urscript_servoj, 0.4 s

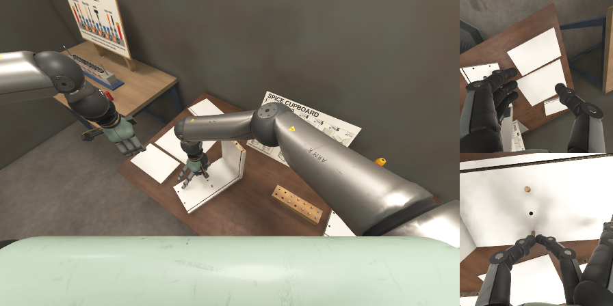R joints 77 -19 -118 55 -64 2 42, 476 138 53, 0 -1 -100, -58 81 -1, 0, tips 0 -10 144, 23 102 129, 0 6 147, -23 102 129. L joints 120 62 -127 120 -71 -7 -9, 494 357 278, 23 9 -97, 87 44 24, 64, tips 0 41 145, 23 -40 147, 0 -40 147, -23 -39 147. Torso joints 842. Base. Head 0 57. Camera 124 2 775, 54 0 -84, 0 -100 0
servoj([1.3400, -0.3271, -2.0596, 0.9601, -1.1129, 0.0409, 0.7320]) # right
rq_move(255) # right
set_thumb([0.000, -0.010, 0.144]) # right
set_index([0.023, 0.102, 0.129]) # right
set_middle([0.000, 0.006, 0.147]) # right
set_ring([-0.023, 0.102, 0.129]) # right
servoj([2.0913, 1.0869, -2.2111, 2.1009, -1.2442, -0.1239, -0.1511]) # left
rq_move(126) # left
set_thumb([0.000, 0.041, 0.145]) # left
set_index([0.023, -0.040, 0.147]) # left
set_middle([0.000, -0.040, 0.147]) # left
set_ring([-0.023, -0.039, 0.147]) # left
set_torso([0.842])
set_base([0.000, 0.000, 0.0000])
set_head([0.0008, 1.0004])

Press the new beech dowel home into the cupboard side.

servoj([1.3070, -0.3494, -2.0835, 0.8992, -1.0932, 0.0537, 0.7036]) # right
set_thumb([0.000, 0.007, 0.137]) # right
set_index([0.023, 0.098, 0.133]) # right
set_middle([0.000, -0.021, 0.132]) # right
set_ring([-0.023, 0.098, 0.133]) # right
servoj([2.0889, 1.0862, -2.2121, 2.0907, -1.2407, -0.1204, -0.1601]) # left
rq_move(127) # left
set_base([0.000, 0.000, -0.0002])
